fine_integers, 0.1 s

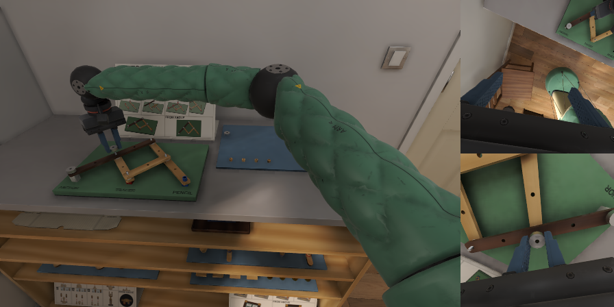R 784 311 82, 0 0 -100, -63 78 0, 25. L 548 542 485, 0 0 -100, 0 -100 0, 110. Base. Head -6 34. Camera 149 -3 466, 82 -10 -57, -11 -99 1
78423,31079,8175,-10488,29593,-31,2493,54811,54242,48544,31412,6,-29,11000,0,0,0,-1125,5944

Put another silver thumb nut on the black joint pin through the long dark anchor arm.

78317,31015,7596,-10490,29600,-15,33,54805,54265,48503,31403,5,-28,11000,-3,-5,2,-1120,5945
